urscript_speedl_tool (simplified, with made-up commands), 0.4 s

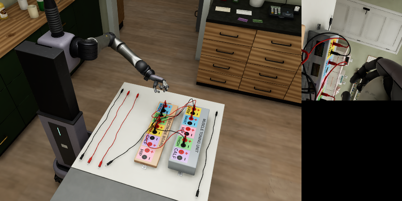R 71 1024 1125, 12 53 -84, 97 -23 -1, 10, tips 15 23 90, 14 55 92, 6 36 62, -8 34 56. Base. Camera 1185, 0 69 72, 100 -1 0

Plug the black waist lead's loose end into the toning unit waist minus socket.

speedl(in_tool([-0.061, -0.069, 0.074, 0.11, 0.04, 0.07]), a=5)
rq_move(224)
set_thumb([0.000, 0.000, 0.000])
set_index([0.000, 0.000, 0.000])
set_middle([0.000, 0.000, 0.000])
set_ring([0.000, 0.000, 0.000])
set_base([0.000, 0.000, 0.000])
